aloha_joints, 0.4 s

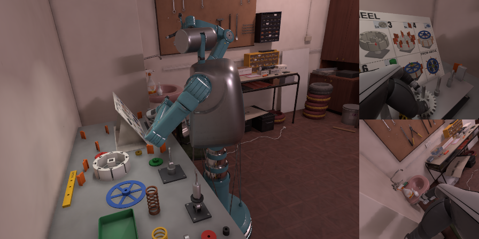R joints 47 132 14 127 -83 93 -13, 330 -432 566, 93 -9 -36, -24 -90 -38, 96, tips 15 -12 123, 21 106 124, 4 106 125. L joints 50 8 -79 112 -2 -83 118, 422 -127 84, 17 -64 -75, -96 -27 1, 10, tips 15 -28 124, 15 -63 125, 6 -45 62. Torso joints 299. Base. Camera -64 1157 624, 21 -90 -38, -98 -20 -7
[0.868, 0.133, -1.384, 1.949, -0.040, -1.441, 2.057, 0.11, 0.015, -0.028, 0.124, 0.015, -0.063, 0.125, 0.006, -0.045, 0.062, 0.825, 2.301, 0.246, 2.216, -1.455, 1.622, -0.223, 1.00, 0.015, -0.012, 0.123, 0.021, 0.106, 0.124, 0.004, 0.106, 0.125, 0.299, 0.000, 0.000, 0.000]

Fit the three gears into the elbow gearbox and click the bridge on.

[0.870, 0.135, -1.381, 1.954, -0.038, -1.445, 2.054, 0.12, 0.015, -0.027, 0.124, 0.015, -0.064, 0.125, 0.006, -0.045, 0.062, 0.825, 2.302, 0.246, 2.217, -1.455, 1.622, -0.222, 1.00, 0.015, -0.012, 0.123, 0.021, 0.106, 0.124, 0.004, 0.106, 0.125, 0.299, 0.000, 0.000, 0.000]
